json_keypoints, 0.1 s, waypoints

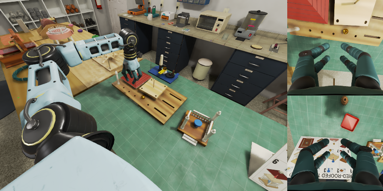R 379 -368 320, 0 0 -100, -17 99 0, 26, tips 19 -22 131, 19 21 131, -19 22 131, -19 -21 131. L 429 443 185, 0 0 -100, 13 -99 0, 25, tips 19 21 130, 19 -21 131, -19 -21 131, -19 21 131. Base. Camera 110 54 590, 49 46 -74, 68 -73 0
{"right": {"points": [378.8, -368.1, 440.1, 382.6, -390.5, 320.0, 374.9, -344.9, 320.2], "thumb": [18.7, -21.5, 131.4], "index": [18.6, 21.0, 130.6], "middle": [-18.6, 21.5, 131.3], "ring": [-18.6, -21.1, 130.9]}, "left": {"points": [429.4, 443.2, 305.0, 432.4, 420.2, 185.1, 426.5, 465.1, 184.9], "thumb": [18.9, 20.8, 130.5], "index": [18.6, -20.7, 131.2], "middle": [-18.6, -21.1, 131.4], "ring": [-18.6, 20.9, 131.0]}, "base": [0.0, 0.0, 0.000]}

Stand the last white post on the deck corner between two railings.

{"right": {"points": [379.4, -367.9, 439.7, 382.7, -391.2, 319.8, 375.1, -345.8, 319.7], "index": [18.6, 20.7, 130.5], "middle": [-18.6, 21.4, 131.4], "ring": [-18.6, -21.8, 131.0]}, "left": {"points": [430.8, 488.9, 304.3, 431.8, 467.2, 184.1, 425.9, 512.2, 184.5], "index": [18.6, -20.0, 130.5], "middle": [-18.6, -20.3, 131.3], "ring": [-18.6, 20.3, 131.0]}, "base": [0.1, 0.1, 0.000]}
